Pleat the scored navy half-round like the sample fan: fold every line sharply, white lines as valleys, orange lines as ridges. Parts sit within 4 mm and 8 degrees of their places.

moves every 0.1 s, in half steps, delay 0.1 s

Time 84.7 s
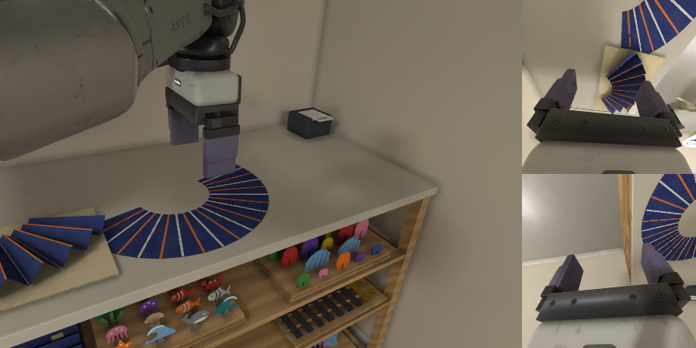C527 R483552357500600500445500584094e461514278 L416564422500600500555500416094e347549453

hold
B503500500
B510500500
B521500500
B532499500
B541499499
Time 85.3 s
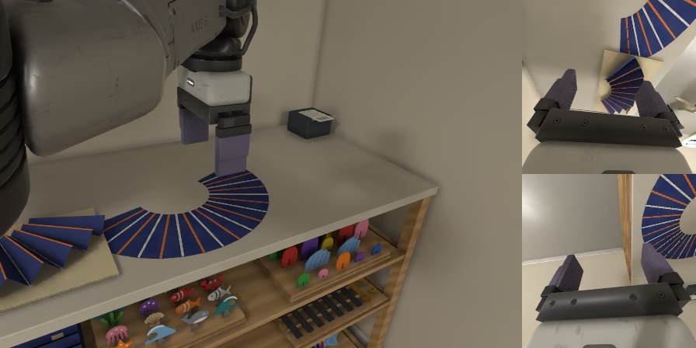C527 R487552360500600500445500584094e464514281 L421565426500600500555500416094e350549455

B549500499
B555500500
B561499500
B565499499
B567499499
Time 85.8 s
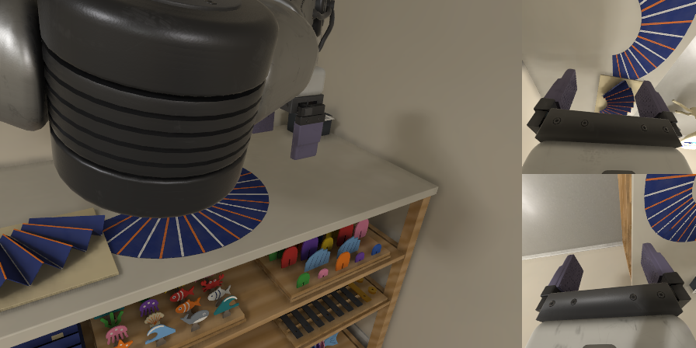C527 R513552375500600500445500584094e488514295 L446564441500600500555500416094e374549470

B567499499
B565500500
B562500500
B558499499
B552499499
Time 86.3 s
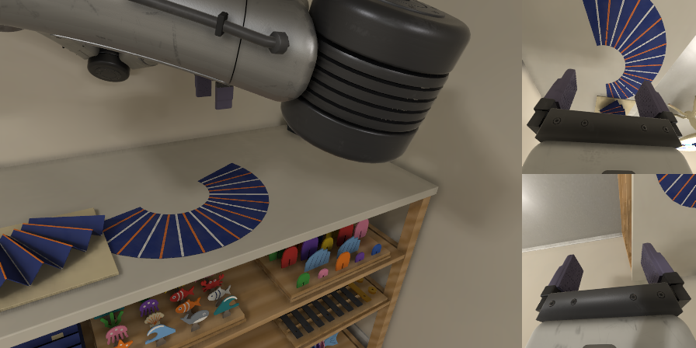C527 R543552395500600500446500584094e518514314 L477564461500600500554500416094e405549490

B544500500
B536500500
B527500500
B517500500
hold
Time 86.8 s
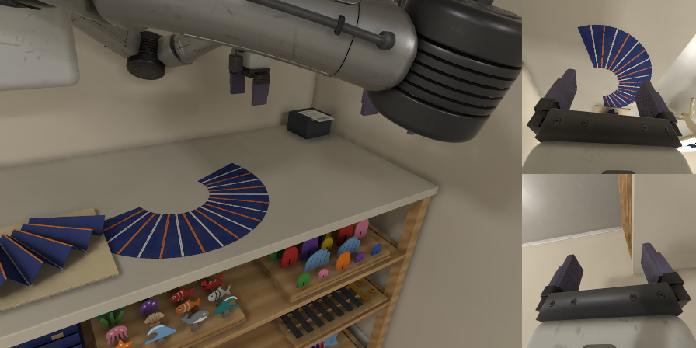C527 R561552405500600500446500584094e537514327 L495564472500600500554500416094e424549502

hold
hold
hold
hold
hold
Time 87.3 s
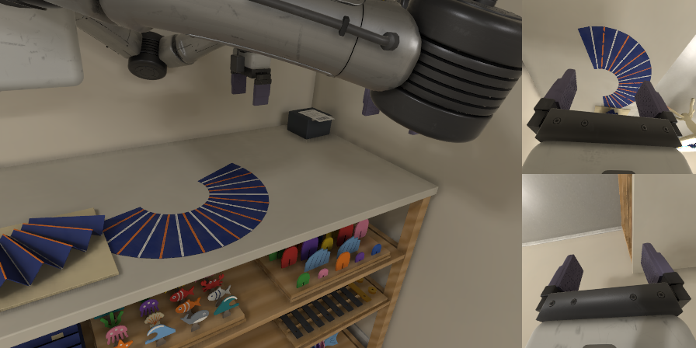C527 R561552405500600500446500584094e538514327 L495564472500600500554500416094e425549503

hold
R500504500 L500504500
R500512500e500512500 L500512500e500512500
R500526500e500528500 L500526500e500528500
R500540500e500540500 L500540500e500540500
R500548500e500544500 L500548500e498544500
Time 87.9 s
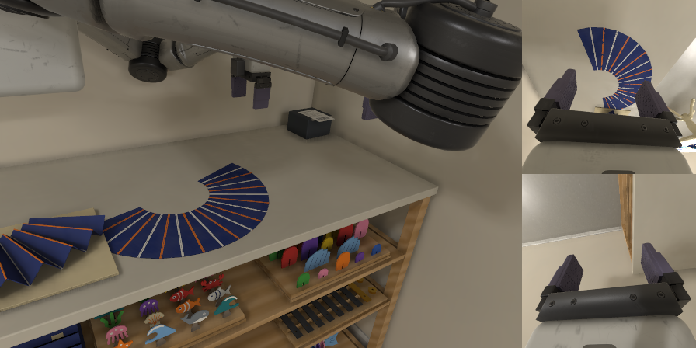C527 R561555406500600500446500584094e538517327 L495567472500600500554500416094e425552503

R500550500e500546500 L500550500e498546499
R500548500e500544500 L500548500e498544499
R500542500e500542500 L500542498e498540500
R500540500e500540500 L500540500e500540500
R498540500e500540500 L500538500e500540500
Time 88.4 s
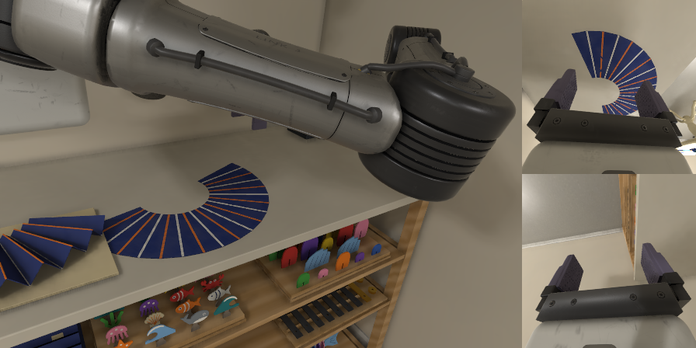C527 R561568406500600500446500584094e538529327 L495581472500600500554500416094e425564502

R500538500e500540500 L500538500e500540500
R500538500e500540500 L500538500e500540500
R500540500e500540500 L500538500e500540500
R500538500e500538500 L500538500e500540500
R500538500e500538500 L500538500e500538500
